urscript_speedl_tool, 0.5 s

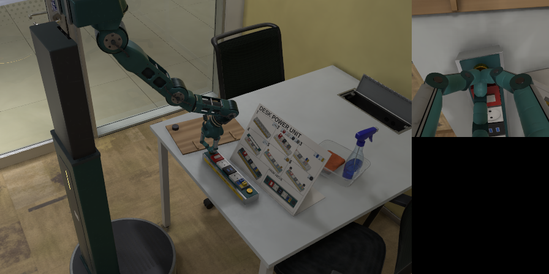R 58 1260 1506, 0 100 0, 99 0 -16, 0, tips 0 -7 150, 6 3 150, -6 3 150. Base. Camera 1323, 2 62 78, 100 -2 0

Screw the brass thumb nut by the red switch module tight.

speedl(in_tool([0.000, -0.001, 0.000, 0.01, 0.01, 1.99]), a=5)
rq_move(255)
set_thumb([0.000, 0.000, 0.000])
set_index([0.000, 0.000, 0.000])
set_middle([0.000, 0.000, 0.000])
set_base([0.000, 0.000, 0.000])
